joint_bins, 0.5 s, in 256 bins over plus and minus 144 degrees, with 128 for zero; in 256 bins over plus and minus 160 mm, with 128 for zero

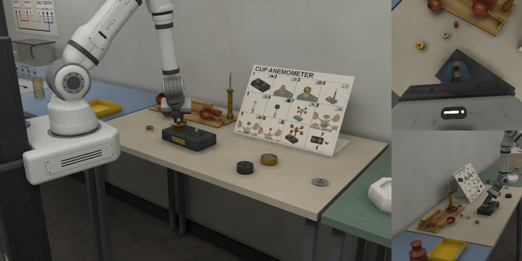R joints 8 38 135 116 36 10, 508 56 84, 43 47 -77, 74 -67 0, 15. Torso joints 606. Base. Camera -394 -1187 594, 58 74 -34, 78 -63 -2

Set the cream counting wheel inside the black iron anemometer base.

128 129 128 129 128 127 0 128 128 128 128
